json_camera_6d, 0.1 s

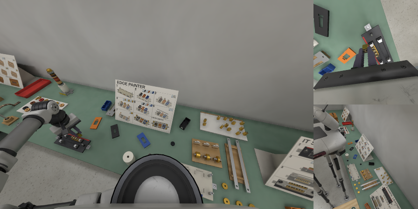R -462 167 608, 2 67 75, -54 63 -55, 12. Base. Head 0 49. Camera 677, 0 -66 -75
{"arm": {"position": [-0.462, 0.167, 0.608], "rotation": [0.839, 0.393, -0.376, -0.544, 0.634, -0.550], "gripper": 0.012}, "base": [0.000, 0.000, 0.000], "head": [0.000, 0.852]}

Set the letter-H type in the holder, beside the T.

{"arm": {"position": [-0.523, 0.166, 0.621], "rotation": [0.921, 0.283, -0.269, -0.390, 0.692, -0.607], "gripper": 0.000}, "base": [0.000, 0.000, 0.000], "head": [-0.001, 0.851]}
